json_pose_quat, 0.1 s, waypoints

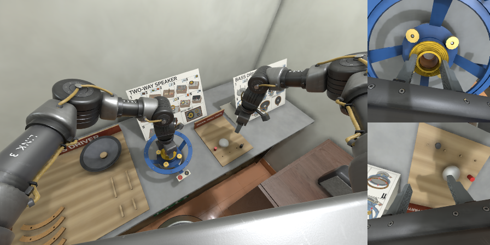R 547 -370 132, 0 0 -100, -78 63 0, 70. L 476 11 91, 0 0 -100, -93 -37 0, 46. Base. Camera 124 -12 766, 61 -9 -79, -15 -99 0
{"right": {"position": [0.547, -0.370, 0.132], "rotation": [0.000, -0.433, 0.901, -0.002], "gripper": 0.070}, "left": {"position": [0.476, 0.011, 0.091], "rotation": [0.001, -0.827, 0.561, 0.000], "gripper": 0.046}, "base": [0.000, 0.000, 0.000]}

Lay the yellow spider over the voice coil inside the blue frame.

{"right": {"position": [0.548, -0.369, 0.133], "rotation": [0.002, -0.432, 0.902, -0.002]}, "left": {"position": [0.475, 0.011, 0.073], "rotation": [0.003, -0.827, 0.562, -0.001], "gripper": 0.043}}
